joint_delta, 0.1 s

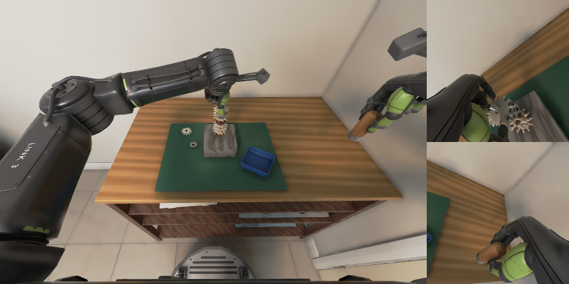R joints 133 82 -97 129 -98 100 -114, 370 -360 1110, 0 1 -100, 91 -41 0, 19, tips 15 29 124, 24 65 126, 6 60 124, -10 43 56, -22 42 51. L joints 93 11 -83 88 54 -89 77, 553 -29 1005, 4 1 -100, -100 -4 -4, 32, tips 16 -14 110, 15 -79 110, 6 -43 74, -10 -40 66, -22 -39 59. Torso joints 383. Base. Head 0 49. Camera 101 -3 1349, 66 0 -75, 0 -100 0

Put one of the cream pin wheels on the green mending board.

R500500500500500500500485t504522493i497484494m500494497r500500500l500500500 L500500494500500505503495t500497500i500502500m500500499r500500500l501500499 B500500500 E500500
